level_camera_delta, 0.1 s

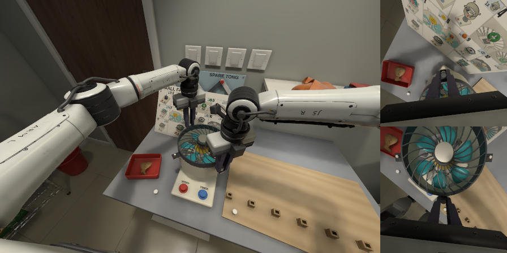R 112 407 237, 0 100 1, 95 0 32, 17. L -3 407 463, 0 100 1, 89 -1 45, 17. Base. Head 10 42. Camera 587, 0 67 74, 100 0 0

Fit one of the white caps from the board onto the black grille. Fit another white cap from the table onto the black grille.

R500516500499500500483 L501516500499500500484 B500500500 E501500
